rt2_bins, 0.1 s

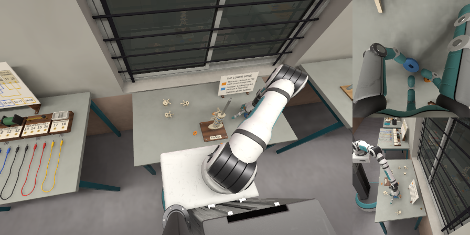R 462 -440 14, 0 0 -100, 98 -20 0, 46, tips 0 -31 132, 113 -37 129, 18 25 133, -18 25 132, -110 -36 131. Base. Camera 7 173 982, 47 -7 -88, -16 -99 0

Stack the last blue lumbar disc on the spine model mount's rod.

0 128 128 124 128 128 128 184 128 125 130 131 127 125 130 129 129 127 130 130 126 127 126 128 128 128
